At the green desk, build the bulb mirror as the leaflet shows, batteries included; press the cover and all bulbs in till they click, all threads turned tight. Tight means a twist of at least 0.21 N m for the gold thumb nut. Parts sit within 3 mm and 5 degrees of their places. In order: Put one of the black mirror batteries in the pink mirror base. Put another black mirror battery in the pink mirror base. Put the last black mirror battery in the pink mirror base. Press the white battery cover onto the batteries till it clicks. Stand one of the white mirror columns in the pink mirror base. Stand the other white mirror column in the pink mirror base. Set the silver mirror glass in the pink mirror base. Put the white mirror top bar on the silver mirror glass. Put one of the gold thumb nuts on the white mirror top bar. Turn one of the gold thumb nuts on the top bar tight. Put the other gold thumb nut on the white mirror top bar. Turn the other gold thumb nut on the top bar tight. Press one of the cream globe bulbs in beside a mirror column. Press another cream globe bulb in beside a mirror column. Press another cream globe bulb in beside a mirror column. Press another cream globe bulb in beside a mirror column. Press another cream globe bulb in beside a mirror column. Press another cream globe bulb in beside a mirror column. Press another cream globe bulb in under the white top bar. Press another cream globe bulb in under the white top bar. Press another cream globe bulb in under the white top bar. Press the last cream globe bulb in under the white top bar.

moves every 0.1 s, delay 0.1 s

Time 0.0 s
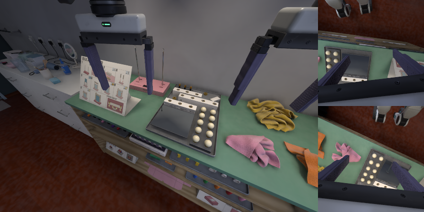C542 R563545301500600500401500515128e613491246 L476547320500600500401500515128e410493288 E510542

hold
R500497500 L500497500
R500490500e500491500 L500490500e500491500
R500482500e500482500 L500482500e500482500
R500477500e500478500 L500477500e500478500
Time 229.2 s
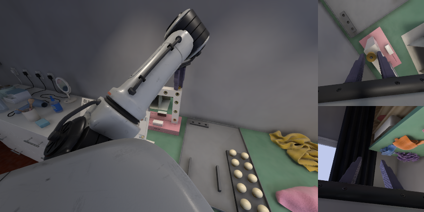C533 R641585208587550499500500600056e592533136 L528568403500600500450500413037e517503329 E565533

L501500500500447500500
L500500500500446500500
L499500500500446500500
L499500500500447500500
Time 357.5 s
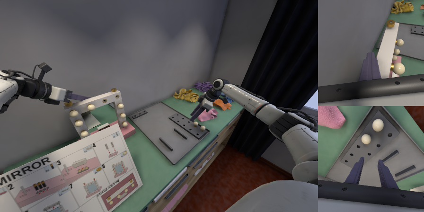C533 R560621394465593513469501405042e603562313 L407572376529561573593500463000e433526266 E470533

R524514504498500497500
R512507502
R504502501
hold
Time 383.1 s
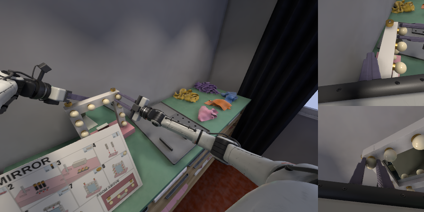C533 R441573386414477545456576453030e562591314 L406573376529562573593500463000e432526266 E470533

hold
hold
R501500499
R502500499
R502500499
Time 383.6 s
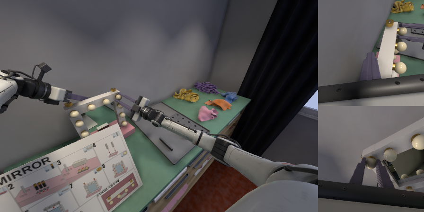C533 R441573386414477545455576454030e562592314 L407572375529562573593500463000e433526266 E470533

R502500499
hold
hold
R502500499500500500512
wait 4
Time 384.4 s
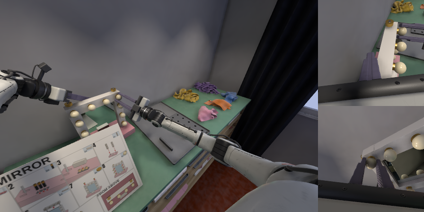C533 R442573386414477545455576454042e562592314 L407572376529562573593500463000e433526266 E470533

hold
R506502498 L506506500
R516505492 L504499501
R522501484503499500508 L503488500
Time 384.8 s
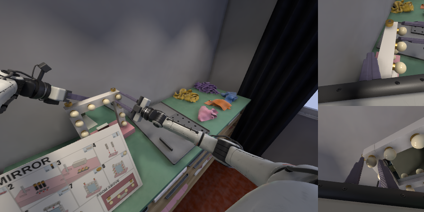C533 R445574384414477545455576453042e566593312 L407573376529562573593500463000e432527266 E470533

R523489474507499499500 L502473497
R523476471507499499500 L492465492501501500540
R524467476503499500500 L477471486501502498540
R522462481499499501500 L465478482501502497540
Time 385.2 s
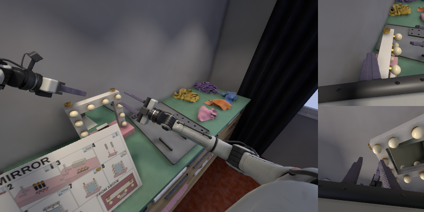C533 R455565374413475542457580459050e578594308 L402560372531561572592499461000e426523264 E470533

R519459482496500502500 L461483477502502497540
R515463483495501502500 L462486472504502498540
R508471487496501500500 L464490468505501499529
R503482493e498501500 L466494465504500500500e498486494
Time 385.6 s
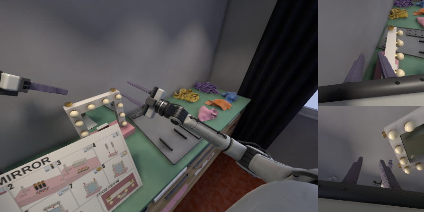C533 R462549366414477545456577454050e583593306 L384554358535556575591498459050e417519259 E470533

R501492498e497502500 L468497463503500500500
Re498501499 L470500461502499501500
L472503458501498502500
L476508457499497503500
